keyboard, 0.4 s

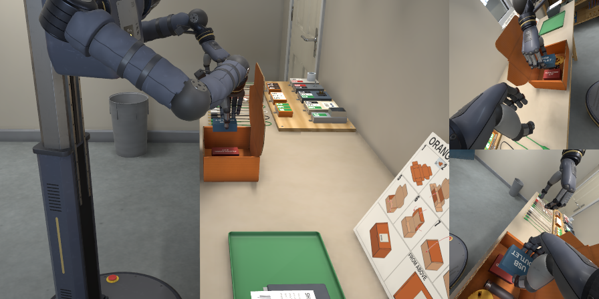R 17 535 1468, 0 100 0, -8 0 100, 47, tips 15 14 124, 21 76 126, 4 76 125, -12 75 121, -28 90 109. L -22 468 1688, 0 100 1, -72 0 70, 38, tips 15 -20 124, 21 -74 125, 4 -74 125, -13 -74 122, -27 -76 109. Base. Camera 1505, 1 40 92, 100 -3 0

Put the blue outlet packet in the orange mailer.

R> f53 w3 x15 L> x1
